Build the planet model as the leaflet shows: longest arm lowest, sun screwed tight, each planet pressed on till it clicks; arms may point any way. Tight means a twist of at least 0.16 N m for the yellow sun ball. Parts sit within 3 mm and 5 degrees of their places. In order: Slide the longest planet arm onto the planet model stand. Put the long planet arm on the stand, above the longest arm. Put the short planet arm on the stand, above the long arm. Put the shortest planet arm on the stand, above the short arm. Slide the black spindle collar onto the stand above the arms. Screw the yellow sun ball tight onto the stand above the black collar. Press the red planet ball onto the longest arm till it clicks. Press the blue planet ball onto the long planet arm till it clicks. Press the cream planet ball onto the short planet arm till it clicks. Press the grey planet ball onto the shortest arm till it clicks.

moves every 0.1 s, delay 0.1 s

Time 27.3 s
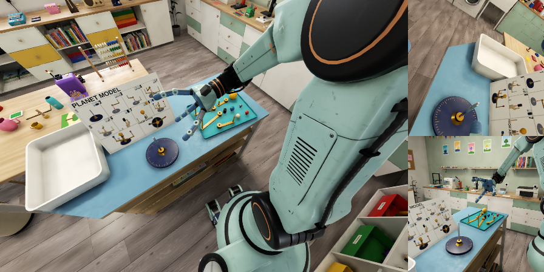C559 R475583318418529451448498586142t500418647i571541647m429541647e539506285

hold
B502498506
B507494521
B513490538
B517486551
B519485555
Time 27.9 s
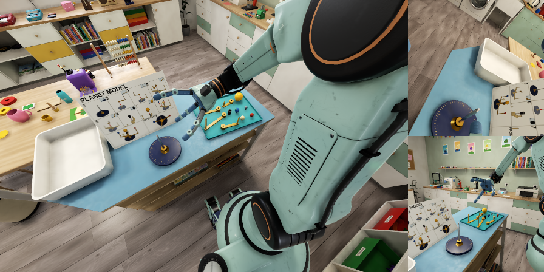C559 R475583318418529451448498586142t500418647i571541647m429541647e539506284

B517486551
B513489538
B506495519
hold
hold
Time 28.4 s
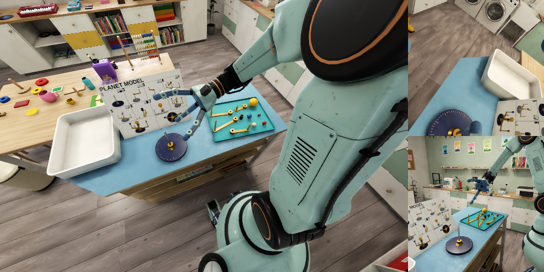C559 R474583318418529451448498586142t500418647i571541647m429541647e538507284

hold
hold
hold
hold
R501502501499501498500t500502500i498499500m502499500
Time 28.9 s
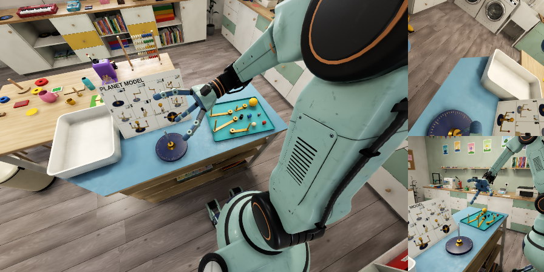C559 R475583318418529451448498586142t500418647i571541647m429541647e539506285

R503505503498502495500t500512500i490494500m510494500
R504507505496503492500i490494500m510494500
R505509507495504490500t500510499i491495499m509495499
R507511508494506487500t500507499i491495499m509495499
R509512509493507486500t500506500i490495500m510495500
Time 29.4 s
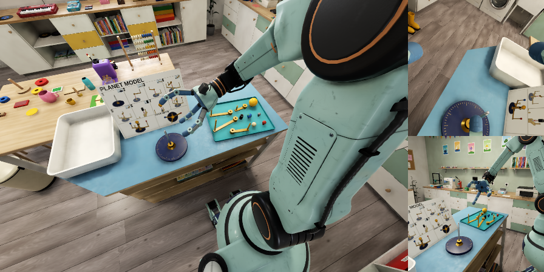C559 R477587321420537453454511588120t500432646i559534647m441534647e539507285

R510513510494507485500t500505500i489494500m511494500
R511514511494508485500t500506500i489494500m511494500
R511513510494508485500t500507500i490494500m510494500
R512513510494509485500t500508500i490494500m510494500
R513514511494509485500t500509500i490494500m510494500
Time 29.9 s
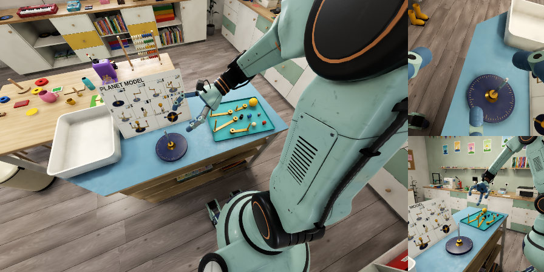C559 R483595326426553459473532591089t500442646i543525647m457525647e540506285

R514513512495510486500t500509500i490494500m510494500
R514513512495510486500t500509500i490494500m510494500
R515513512495510486500t500512500i490494500m510494500
R515514513496511486500t500512500i496497500m504497500
R516513513497512486500t500512500i496497500m504497500
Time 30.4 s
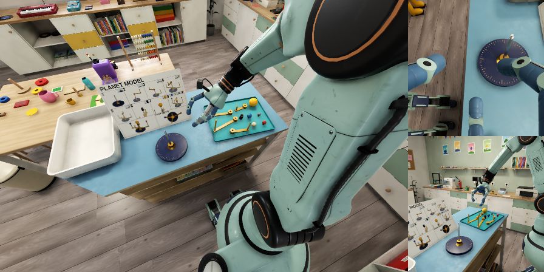C559 R491603333435568466501546589056t500457647i529516647m471517647e540507286

R516513513497512487500t500511500i497498500m503498500
R517513514497512487500t500506498i488494496m512494496
R518514514497512487500t500504500i499500500m501500500
R518514514498513488500t500508498i490495497m510495497
R519514515498514488500t500517494i482490491m518490491
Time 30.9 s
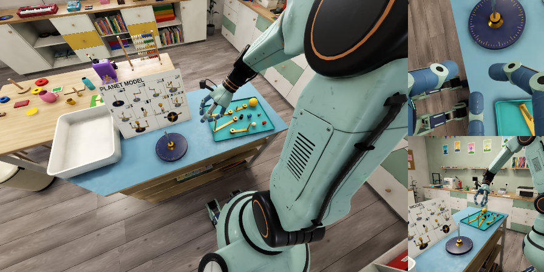C559 R501611341446580475533547582037t500470646i522513645m478513645e541507287

R519514515499513488500t500499501i504502501m496502501
R519514515500514488500
R520514516500514489500
R521514516500514489500t500497501
R521514517501515489500
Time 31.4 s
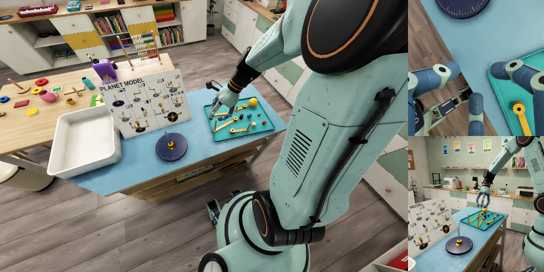C559 R512619350459590486562539568040t500471646i524514646m476514646e541508290

R520514517502515490500
R520514517502515491500
R521514518503516491500
R521514519503516491500
R521514518504515492500
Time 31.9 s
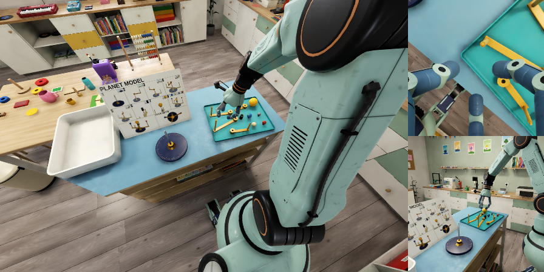C559 R524627360473596499585524547042t500471647i525514646m475514646e542510294

R521514519505515493500
R521514519505516494500
R521514519506516494500
R520514520506516494500
R519514520507516495500
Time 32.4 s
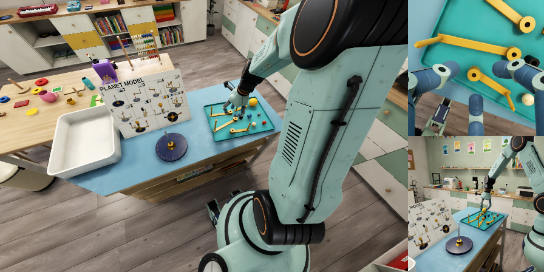C559 R536635372487598513597510521042t500471647i525514646m475514646e543513299

R519513520508515496500
R519512519508515497500
R516510517507513498500
R513508514506510499500
R509505511505508499500
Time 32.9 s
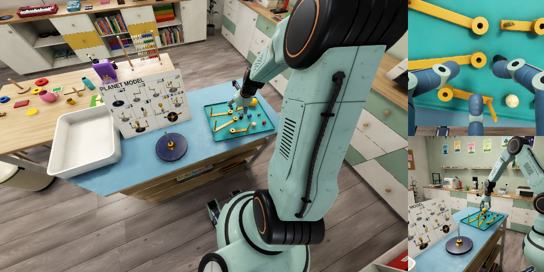C559 R546641382497596527600504495042t500471647i525514646m475514646e544517305

R506504507503505499500
R502502503502502500500
R501500501501501500500
hold
hold
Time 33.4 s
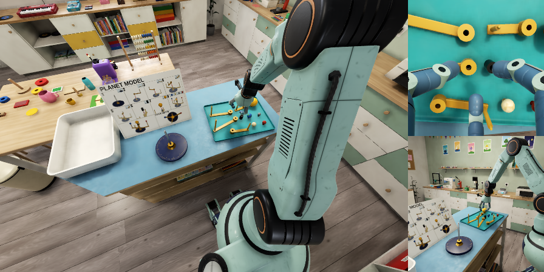C559 R548642385500595532599504488042t500471647i525514646m475514646e545518307

R499507500499498499500
R499515500498497499500
R500522500498496499500
R500526499497494498500
R499528499497494498500
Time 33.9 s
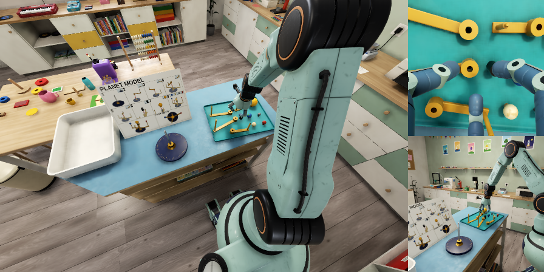C559 R548650385500596529600502494042t500471647i525514646m475514646e545521311

R499528499497494499500
R500526499497495499500
R500522499498497499500
R499518499498498499500
R500513500
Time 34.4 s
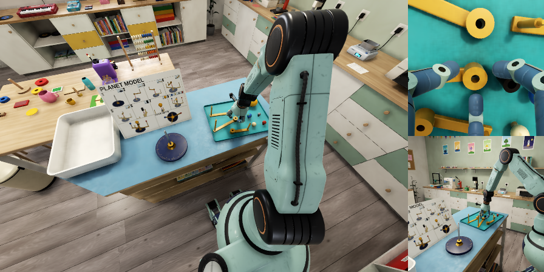C559 R548664384500597523600499502042t500471647i525514646m475514646e544530320

R500507500
hold
hold
hold
Rt500505500i496498500m503498500
hold
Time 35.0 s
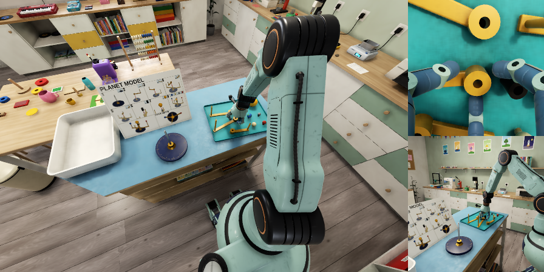C559 R547666384500597523600499503041t500471647i525514646m475514646e544532322

Rt500505500m504498500
Rt500505500i496498500m504498500
Rt500505500
Rt500505500i497498500m504498500
Rt500502500i501500500m499500500
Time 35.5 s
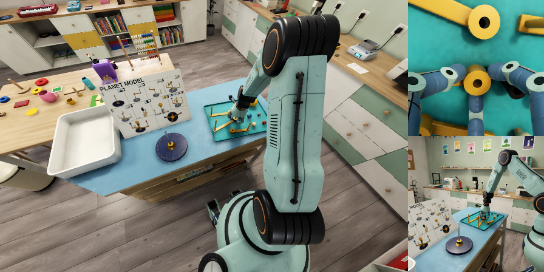C559 R548666384500597523600499503028t500480647i520512647m480512647e544532322

Rt500511495i486492493m514492493
Rt500522488i472484482m527484482
Rt500529481i464479472m536479472
R500496500
R501489500t500526483i466482474
R500482500500499500500t500526484
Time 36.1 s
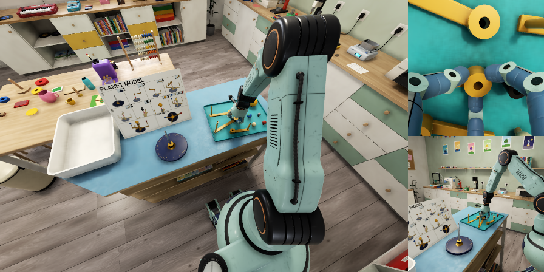C559 R547666384500597523600499503022t500483645i517509645m481511645e544532322

R499476500500497500500
R491473495499493499500
R478474488499490499500
R466477483499488499500
R459480480499487500500
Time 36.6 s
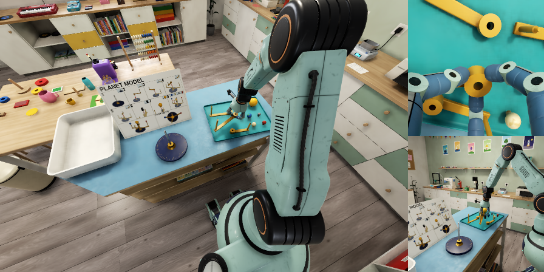C559 R543653382499597522599498513022t500484645i517509645m481511645e542523313

R456482479498487500500
R455482479498488500500i466484475
R455481478499488500500
R455482478499487501500
R455482477499487501500
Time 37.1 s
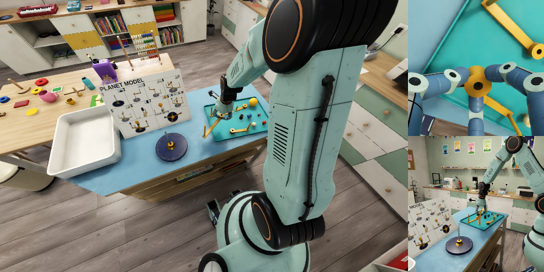C559 R519642370495598520593497536022t500484645i517509645m481511645e535515301

R455482478499487501500
R455481478499487501500
R455481479499487501500
R455482479499487501500i465485475m536480472
R456482479499487501500
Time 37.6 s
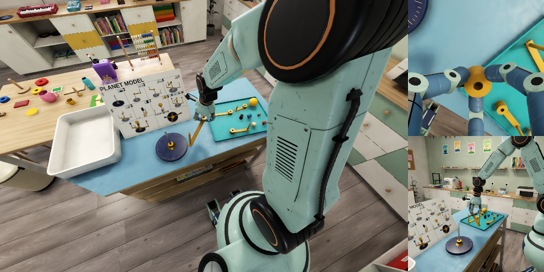C559 R494632357490598518582498558022t500484645i517509645m481511645e530510290

R455482478500487501500
R455482478500487502500
R456482479500488502500
R457483480500488501500
R461484481500489501500
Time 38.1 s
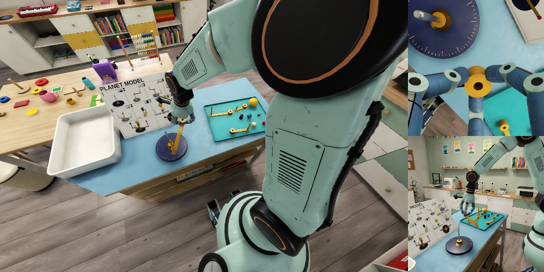C559 R470622345485598515565498576022t500484645i517510645m481511645e526508284

R467487484499490501500
R475490488500493501500
R482493492500495501500
R489495495500497501500
Rt500525485i465485475m537479471
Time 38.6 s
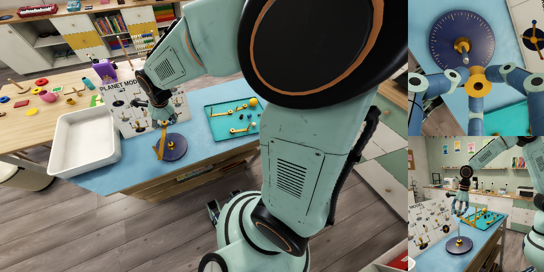C559 R453616337482597513552498585022t500484645i517510645m481511645e522508281

hold
hold
R499505498498500498500
R498510497498500495500
R496515498498500494500
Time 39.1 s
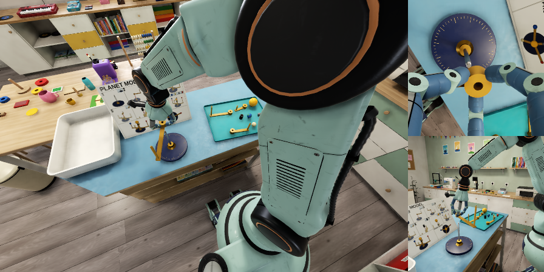C559 R452616336482598512551499586022t500484645i517510645m481511645e521509282

R496517498497500494500
R498516498498500496500
R500514499
R500512499
R500510500t499524486i465486475
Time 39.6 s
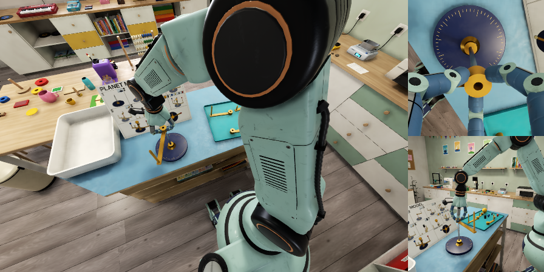C559 R451624335491599509551497586022t500484645i517510645m481511645e515513286

R500511500
R500513500
R500519500
R500526500t499524486m537481471
R499531500
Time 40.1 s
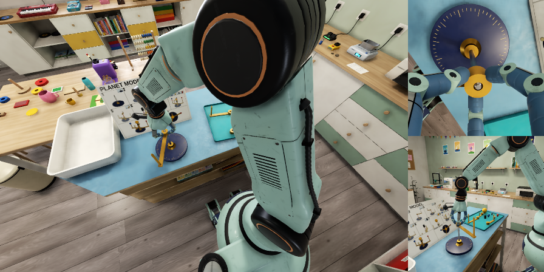C559 R451632335491599509551497586022t500484645i516510645m481511646e512515288

R499531500
R499529500
R499525500
R499518500
R500512500
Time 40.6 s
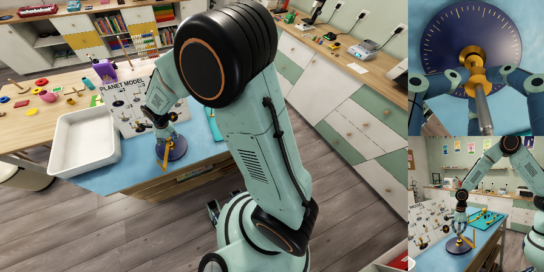C559 R451648335491599509551497586022t500484645i516511645m480511646e505522294

R500506500
R499502500
Rt499523486
hold
Rt499517490i473487483m530484480
Rt500506497i490496496m512494495
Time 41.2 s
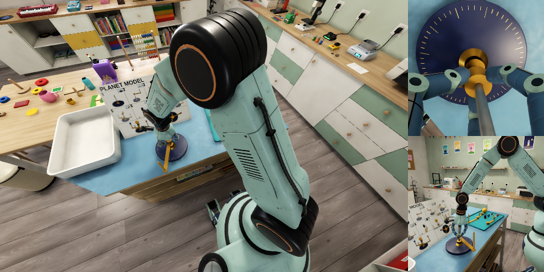C559 R451651335491599509551497586023t500484645i516511645m480511646e504524295

Rt500499500i501500500m499500500
Rt500497500i502501500m498501500
Rt500495500i504502500m497502500
Rt500491501i506503501m497503500
Ri505502501m496503500
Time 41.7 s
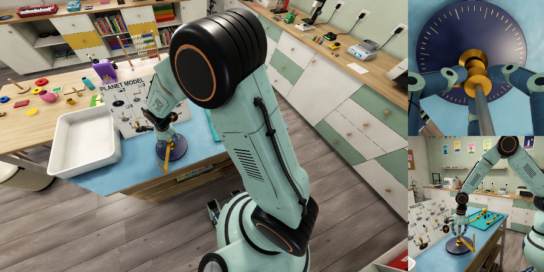C559 R451651335491599509551497586031t500479645i519513645m476513646e504523295

Rt500495501m498502500
Rm501499500
hold
R500498500
R500493500499500499500t500499500i501500500
R501489500497500498500
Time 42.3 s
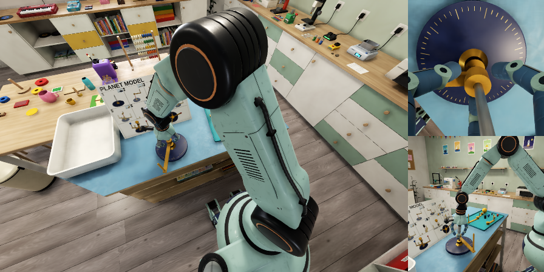C559 R451651335491599509551497586039t500473646i523514646m476514646e504523295

R501490500495501497500
R500494500492502496500
R500497500491502495500
R501498500491502495500
R501497499490502495500
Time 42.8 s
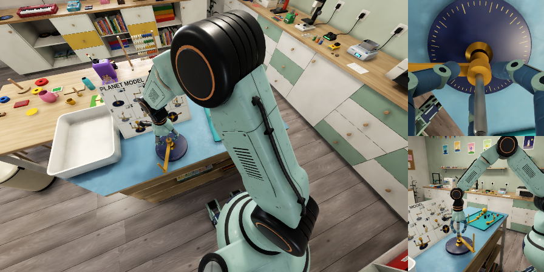C559 R452647334498600497553504585040t500472646i524514646m476514646e504524296

R500497499490502495500
R500497500491502495500
R501497501491502495500
R501497500491502494500
R501497500491501494500
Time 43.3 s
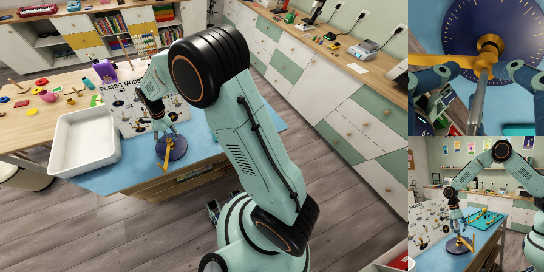C559 R452645334507597479557513581040t500472646i524514646m476514646e501530301

R500498500491501495500
R500499500492502496500
R501505500496501497500
R501511500
R500513500
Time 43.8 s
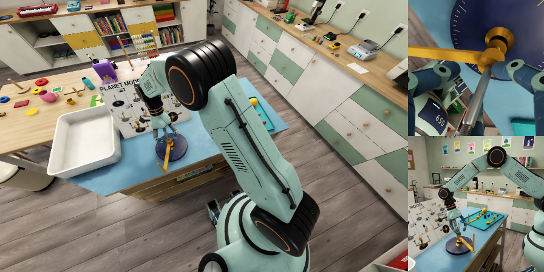C559 R453645333514593467560518578040t500472646i524514646m476514646e497536306

R500513500
R500512500
R500511500
R500506500
R500502500
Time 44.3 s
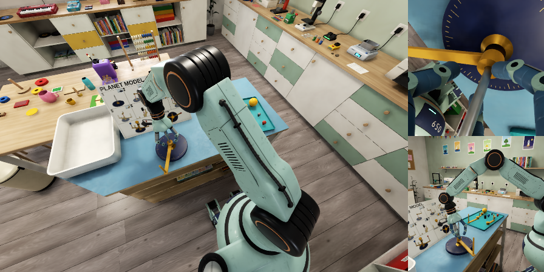C559 R453652333514593467560518578040t500472646i524514646m476514646e496540307

R500500500499500500500i501500501
hold
hold
hold
R499497501t500499500i503501501m499501500
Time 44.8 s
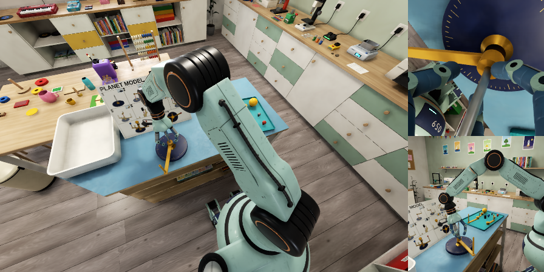C559 R453652333514593466560519578039t500472646i523514646m476514646e495540308

R499494503
R498490504
R498486504500501500500i500500499
R499483503501503499500
R500481501501505498500
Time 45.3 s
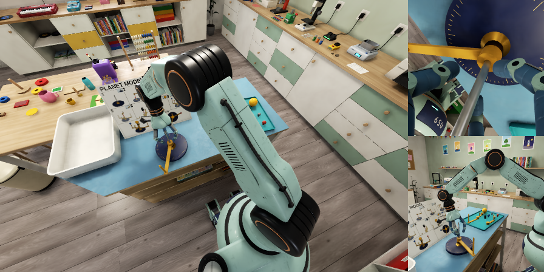C559 R452646335514593466561519577042t500471646i526514647m475515646e496539307

R500475500501508497500
R500468500502511496500
R502462501503513495500
R504461502503515495500
R508466505505516496500
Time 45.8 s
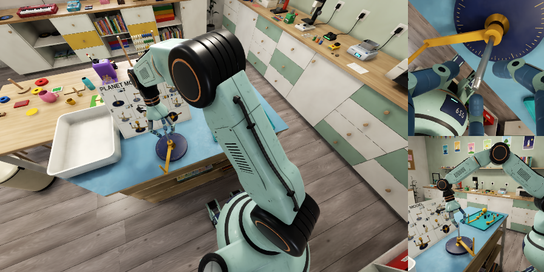C559 R452630335514594468576511564042t500471646i525514646m475515646e500532303

R513475508507515497500
R518486511508514499500
R522496514510514500500
R526504517511514501500
R528508518512513502500
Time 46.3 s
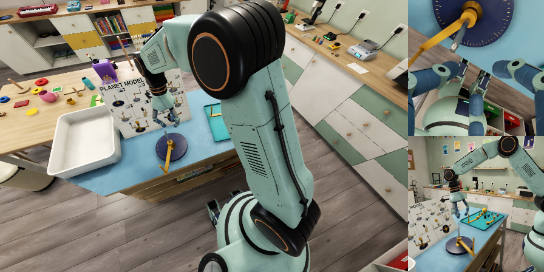C559 R461621342508597479591501541042t500471646i525514646m475515646e509522298

R529510518513512503500
R529511518512512503500
R528511518512512504500
R528511518512512504500
R529511518511513505500
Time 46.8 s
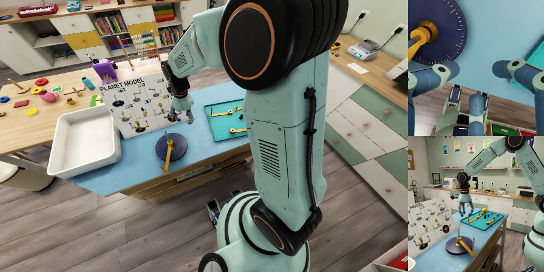C559 R477627353499600500598501518042t500471646i525514646m475515646e520515295

R530511519511513505500
R531512520510514505500
R532513521509515505500
R534514522507515505500
R535514523506515504500
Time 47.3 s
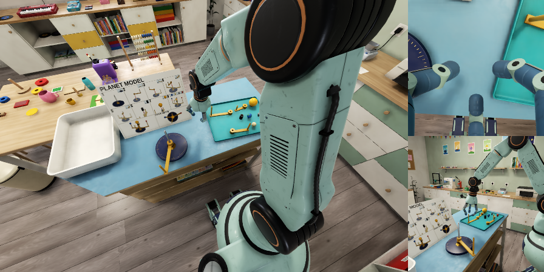C559 R494634365492598520599510492042t500471646i525514646m475515646e527513295

R536515524505516504500
R536514525504516504500
R538515526503516503500
R538515526503517503500
R538515526502517503500
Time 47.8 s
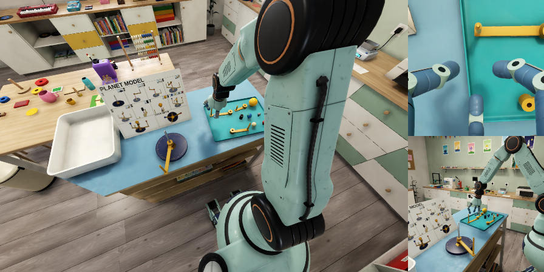C559 R514642379492595529591519463042t500471646i525514646m475515646e532516302

R538515526501517503500
R537515526501517502500
R535514524501516502500
R531512521501514502500
R525510517501511501500
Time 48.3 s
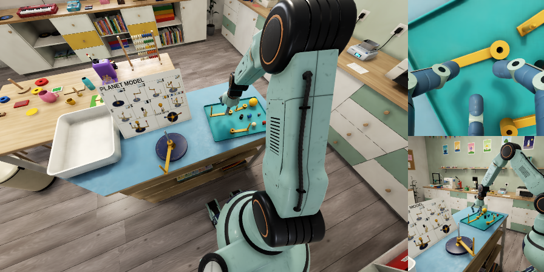C559 R534650393496595532574524437042t500471646i525514646m475515646e539524314

R518507512501508501500
R512505508501505501500
R506503504
R502500502
hold
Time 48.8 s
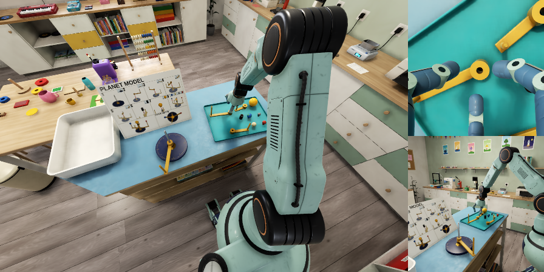C559 R541653398498594533566526430042t500471646i525514646m475515646e542529318

hold
R500508500498501500500
R500517501495501500500
R499524501494501500500
R499526501494501499500
R499523501495501499500
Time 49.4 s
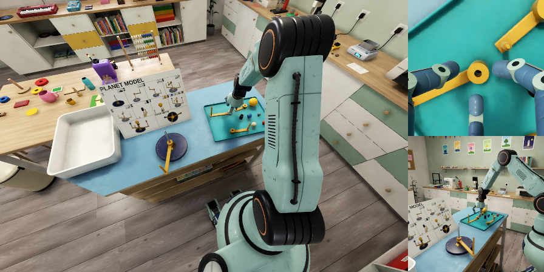C559 R541659398498596528566522428042t500471646i525514646m475515646e542533323

R500516501497500500500
R500508500
hold
hold
R500500500t500504500i497498500m504498500
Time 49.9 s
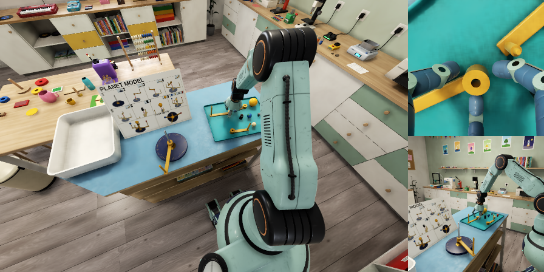C559 R541667398499597523565518426042t500471646i525514646m475515646e542539327

hold
Rt500504500m504498500
Rt500504500i497498500m504497500
Rt500504500i497499500m504497500
Rt500504500i497499500m504497500
Rt500504500i497498500m504498500
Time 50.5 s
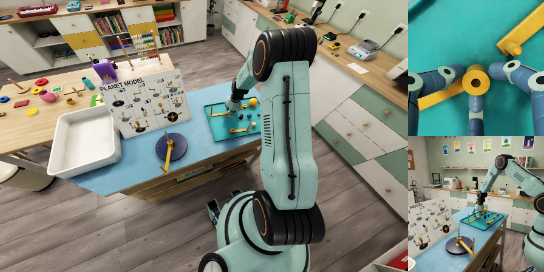C559 R541667398499597523565518427030t500477646i521512646m480511647e542539327

Rt500499500i497498500m500500499
Rt500506498i493496497m508495496
Rt500518491i479488487m523487486
Rt500523488i474485483m528484482
Rt500521489
R500499500
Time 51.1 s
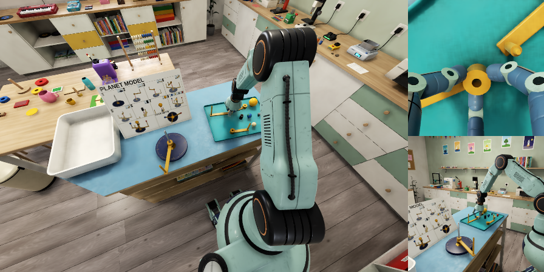C559 R541667398499597523565518427024t500481645i519510645m483509646e542539327

R500492500500499500500t500519490m526486483
R500484500500497499500
R497479498500493498500
R493476494499489498500
R483478487498486498500
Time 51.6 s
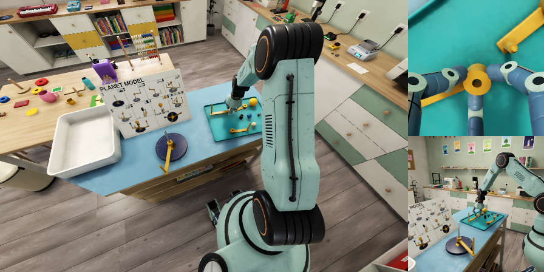C559 R540661398499597523570517430024t500481645i519510645m483509646e542535324

R473481482498484499500t500521489i473485483m528485482
R468483479497483499500t500519490i474486484m526487483
R467483478497483499500t500522488i471484481m529485480
R467484477498483499500t500525485i468483477m532483476
R466484476498482500500t500527483i465481473m535481472
